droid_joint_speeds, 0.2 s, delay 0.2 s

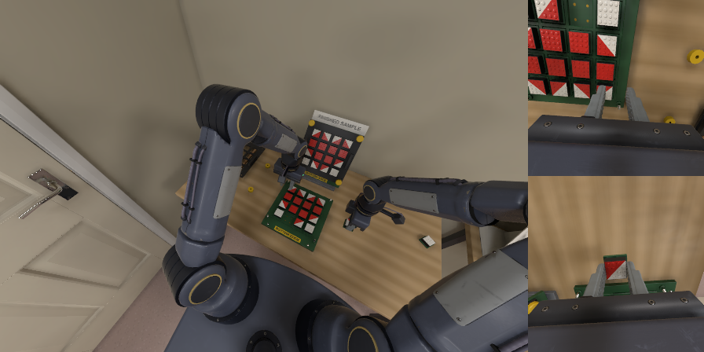R joints -5 33 3 115 -35 40 -47, 409 -169 900, 0 0 -100, -99 12 0, 31. L joints -24 46 -14 96 -13 45 15, 484 100 901, -1 0 -100, 14 99 0, 31. Torso joints 541. Base. Camera 42 27 1546, 56 22 -80, 37 -93 0

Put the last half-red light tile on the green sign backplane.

[-0.58, 0.32, 0.07, -0.14, 0.05, 0.03, 0.62, 0.74, 0.31, -0.28, -0.06, 0.22, -0.07, -0.06, -0.33, 0.72, 0.000, 0.000, 0.000, 0.00]
